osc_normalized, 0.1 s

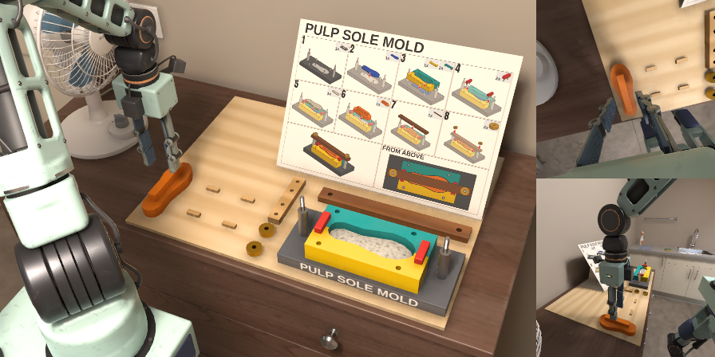R 444 174 102, -1 0 -100, -3 -100 1, 46. Base. Camera -317 -475 896, 65 36 -67, 42 -90 -8

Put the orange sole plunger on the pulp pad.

[0.001, 0.002, -0.009, 0.000, 0.000, 0.000, 0.33, 0.000, 0.000, 0.000]
